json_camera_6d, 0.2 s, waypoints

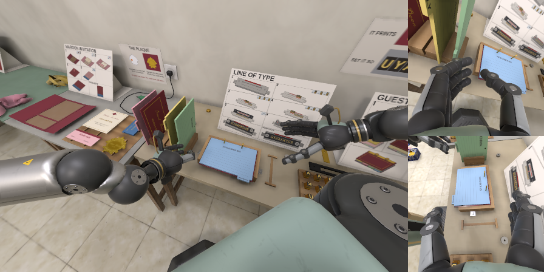R 275 22 474, -74 22 64, 36 -68 65, 126, tips 0 -75 145, 23 74 147, 0 74 147, -23 74 147. L -68 59 508, 37 -17 92, 93 -3 -38, 16, tips 0 18 144, 23 -16 147, 0 -16 146, -23 -16 146. Base. Head -26 46. Camera 533, 0 -69 -72
{"right": {"position": [0.275, 0.022, 0.474], "rotation": [-0.574, -0.703, -0.419, 0.356, -0.676, 0.645], "gripper": 0.126, "thumb": [0.000, -0.075, 0.145], "index": [0.023, 0.074, 0.147], "middle": [0.000, 0.074, 0.147], "ring": [-0.023, 0.074, 0.147]}, "left": {"position": [-0.068, 0.059, 0.508], "rotation": [-0.095, -0.985, -0.142, 0.926, -0.035, -0.376], "gripper": 0.016, "thumb": [0.000, 0.018, 0.144], "index": [0.023, -0.016, 0.147], "middle": [0.000, -0.016, 0.146], "ring": [-0.023, -0.016, 0.146]}, "base": [0.000, 0.000, 0.000], "head": [-0.453, 0.807]}

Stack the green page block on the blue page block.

{"right": {"position": [0.275, 0.022, 0.474], "rotation": [-0.575, -0.702, -0.419, 0.356, -0.677, 0.644], "gripper": 0.126, "thumb": [0.000, -0.075, 0.145], "index": [0.023, 0.074, 0.147], "middle": [0.000, 0.074, 0.147], "ring": [-0.023, 0.074, 0.147]}, "left": {"position": [-0.097, 0.042, 0.511], "rotation": [0.096, -0.956, -0.277, 0.941, 0.177, -0.287], "gripper": 0.016, "thumb": [0.000, 0.018, 0.144], "index": [0.023, -0.015, 0.147], "middle": [0.000, -0.016, 0.146], "ring": [-0.023, -0.016, 0.146]}, "base": [0.000, 0.000, 0.000], "head": [-0.452, 0.808]}
